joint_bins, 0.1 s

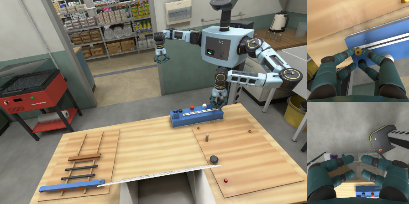R joints 95 87 -81 126 -82 101 70, 362 -340 234, 0 0 -100, -87 50 0, 13, tips 19 -15 109, 19 14 109, -19 15 109, -19 -15 109. L joints 48 64 -60 131 -108 94 15, 354 216 94, -1 -1 -100, 69 -72 0, 18, tips 19 17 131, 19 -17 131, -19 -11 128, -19 11 128. Torso joints 716. Base. Camera 1083 678 770, -39 -70 -60, -81 57 -14

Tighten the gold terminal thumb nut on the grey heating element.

128 128 128 128 128 128 128 28 128 128 128 128 128 128 128 128 128 128 128 128 126 124 131 126 125 131 172 45 128 128 128 128 128 128 128 127 128 128 129 128 128 128 128 128
